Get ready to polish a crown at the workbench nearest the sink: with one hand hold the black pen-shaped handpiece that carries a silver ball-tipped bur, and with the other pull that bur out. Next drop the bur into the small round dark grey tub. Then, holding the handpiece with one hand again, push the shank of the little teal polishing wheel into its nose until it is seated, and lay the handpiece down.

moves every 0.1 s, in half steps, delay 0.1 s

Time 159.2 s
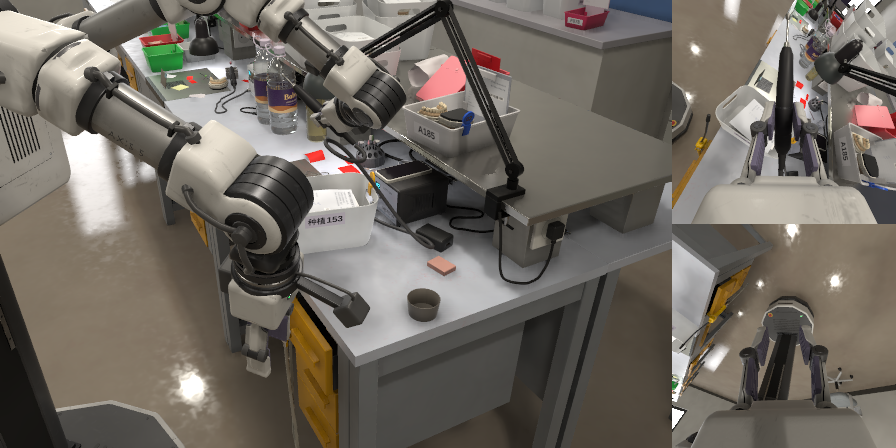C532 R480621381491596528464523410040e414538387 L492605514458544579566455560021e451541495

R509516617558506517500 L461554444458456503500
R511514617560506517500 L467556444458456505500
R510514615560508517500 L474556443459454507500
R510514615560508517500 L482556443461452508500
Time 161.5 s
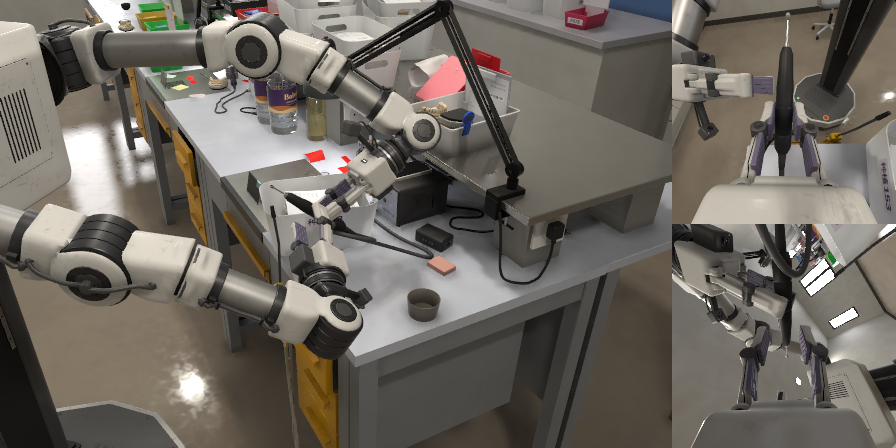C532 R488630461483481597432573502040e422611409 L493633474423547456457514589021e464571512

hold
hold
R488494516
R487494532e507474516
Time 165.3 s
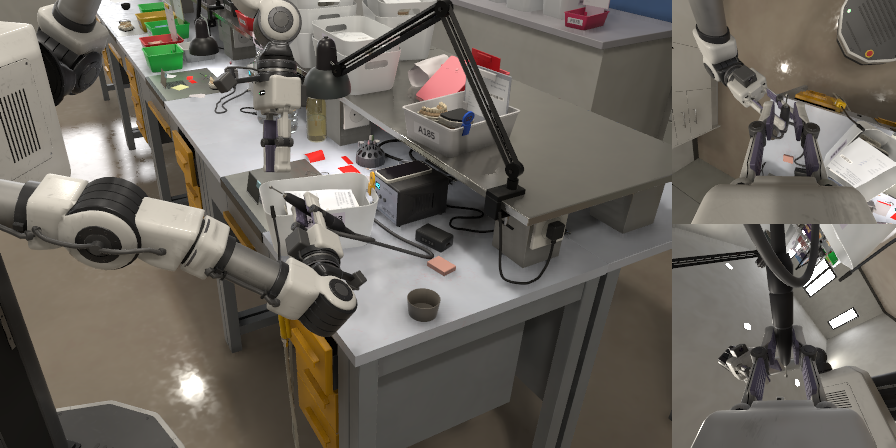C532 R486629471482481597433574502020e425601414 L473608471502590457443536574025e420501512

L492498498
hold
hold
hold
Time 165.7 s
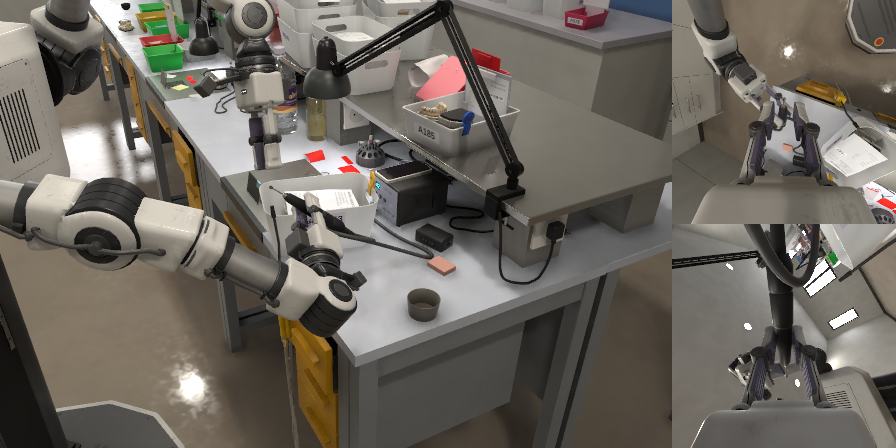C532 R486629471483481597432574502020e425601414 L471607471510591460442537572025e413499507

hold
hold
hold
L498498498
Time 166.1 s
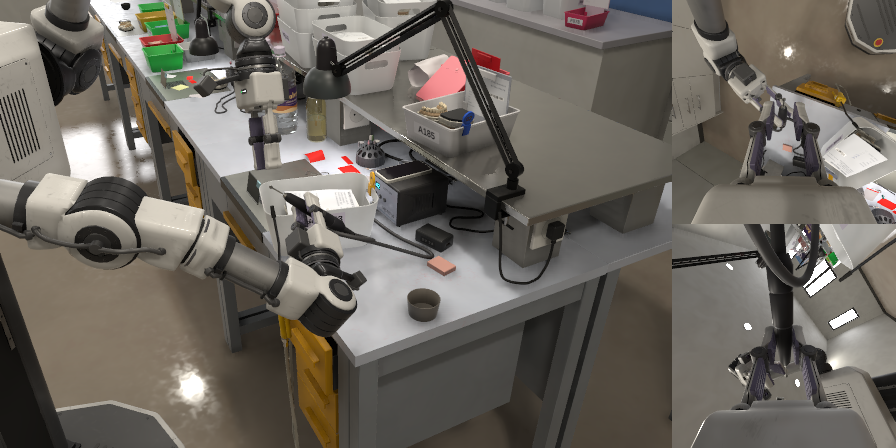C532 R486629471483481597433574502020e425601414 L471607471509591460442537572025e413499508

L498498498
hold
hold
L497510493
L499522487
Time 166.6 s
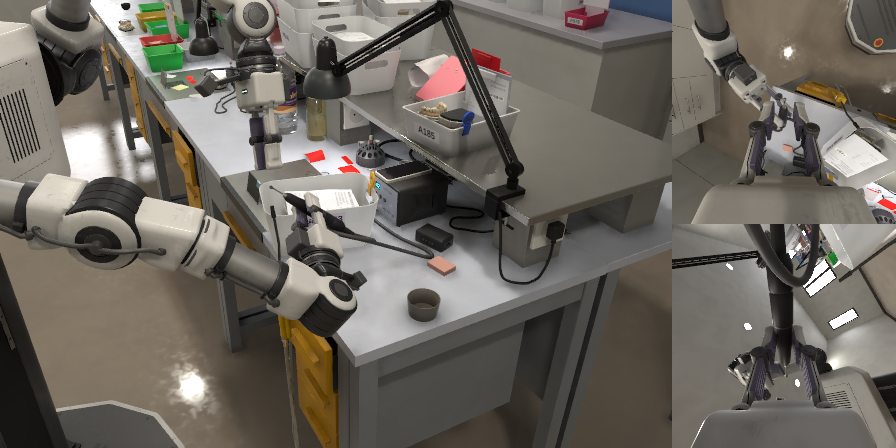C532 R486629471483481597432574502020e425601414 L471607471509591460442537572025e413499507

L501530484500500498500
L501530484
L499526487
L498520491
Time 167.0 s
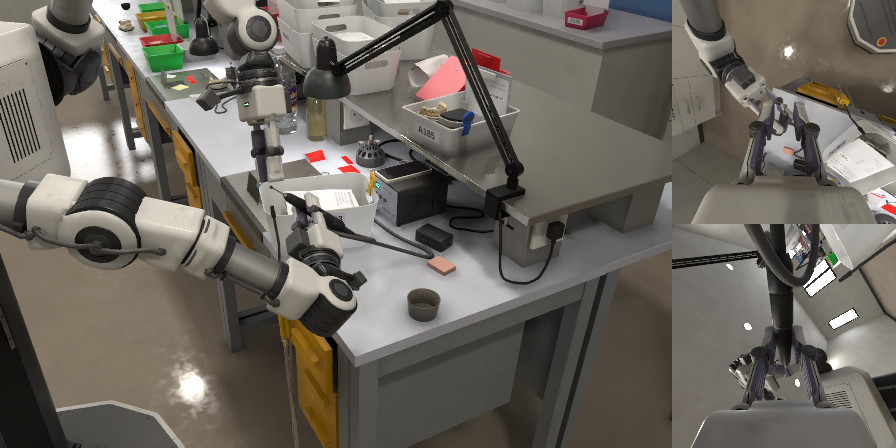C532 R486629471483481597432574502020e425601414 L472612469510591461442537572025e416502503

L497510495
hold
hold
L496498499500500500475
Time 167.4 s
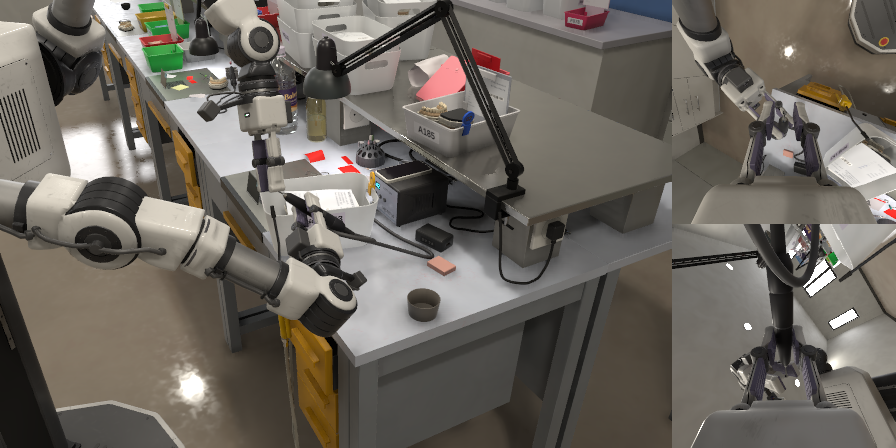C532 R486629471483481597432574502020e425601414 L472615468510591460442538572025e418503501

hold
hold
hold
hold
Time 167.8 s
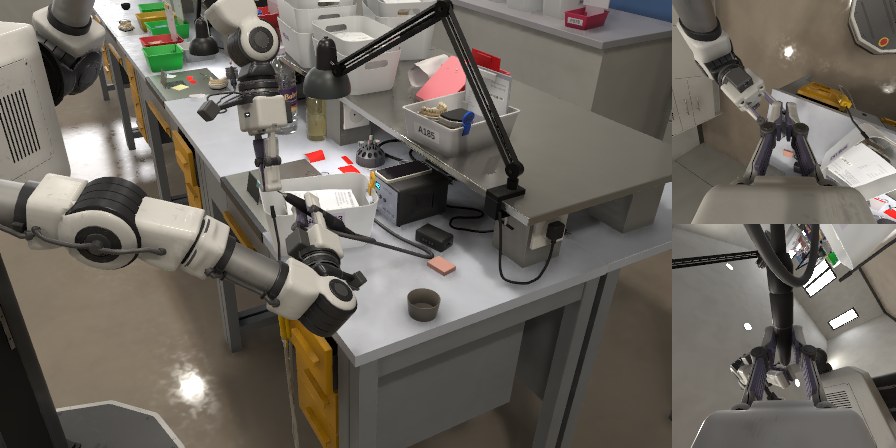C532 R486629471483481597432574502020e425601414 L472615468510591460442538572004e418503501

hold
L491492496
L487488495
L483484494
L481486494
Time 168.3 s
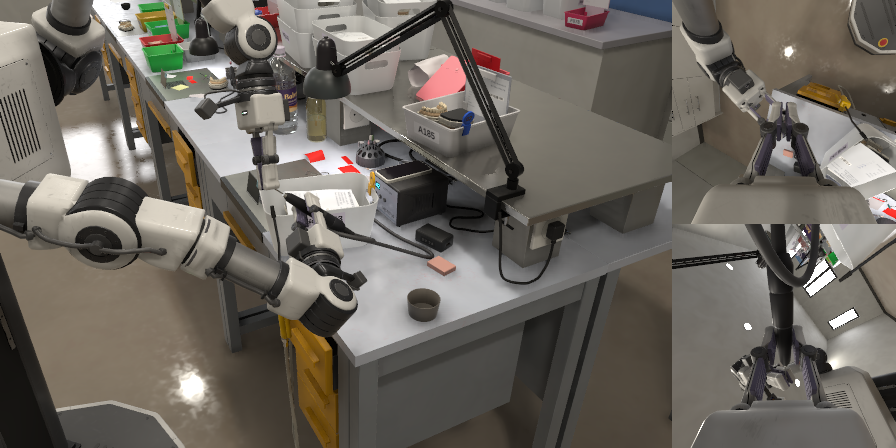C532 R486629471483481597432574502020e425601414 L471614467510591460442538572004e416503500

L479484493
L479484493
L485488495
hold
